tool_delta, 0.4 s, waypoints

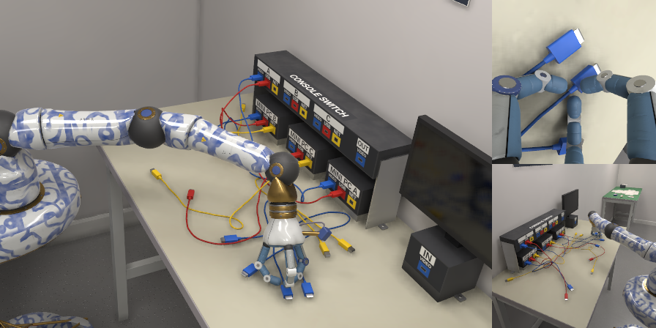R 148 904 947, 9 87 -49, -78 -24 -57, 18, tips 0 -17 132, 15 8 132, -15 9 132. Base. Camera 909, 4 53 84, 100 -7 0

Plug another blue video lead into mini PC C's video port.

R500499503500500500489t500506500i495497500m504497500 B500500500
